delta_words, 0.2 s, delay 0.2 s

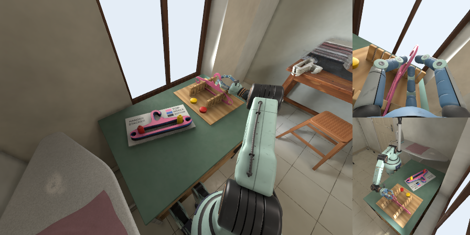R 314 504 786, -67 -8 74, 74 0 67, 20, tips 0 -18 147, 16 9 147, -16 9 147. Base. Camera 668, 0 75 66, 100 0 0

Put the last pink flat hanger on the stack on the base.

R left 1 away 1 tipaway 0 open 1t500500500i500500500m500500500 B500500500
